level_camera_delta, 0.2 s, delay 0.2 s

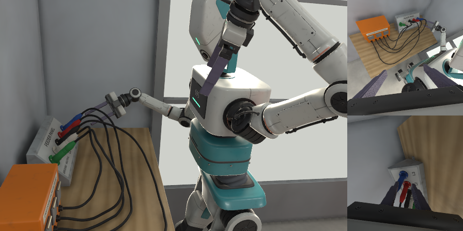R -363 609 1387, -78 37 -51, 56 77 -30, 45. L 112 200 794, -26 90 35, 19 -30 93, 128. Base. Camera 751, 3 38 93, 100 -8 0

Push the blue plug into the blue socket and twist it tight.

R530490513549478516500 L500500500 B500500500
